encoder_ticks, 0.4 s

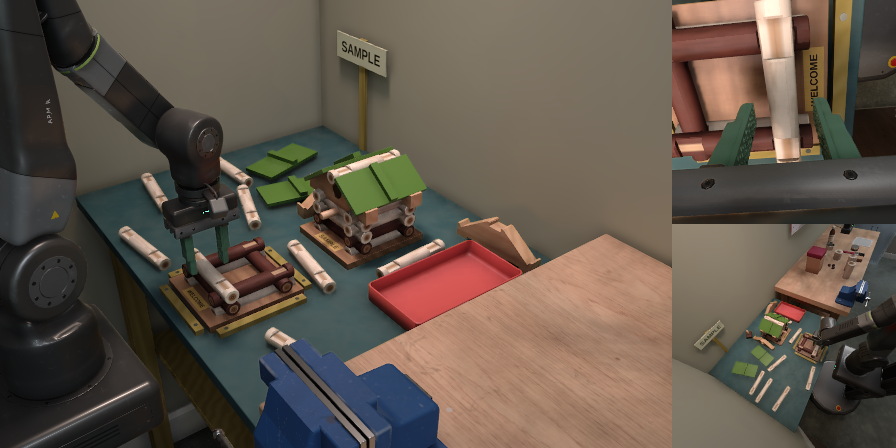R joints -16 18 125 0 38 110, 333 12 78, 0 0 -100, -100 6 0, 47. Torso joints 447. Base. Camera -93 -884 743, 52 67 -52, 79 -62 -1
1862,2248,3465,2047,2476,3298,47,447,0,0,2048

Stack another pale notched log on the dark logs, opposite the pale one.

1688,2207,3444,2044,2539,3442,47,447,0,0,2048
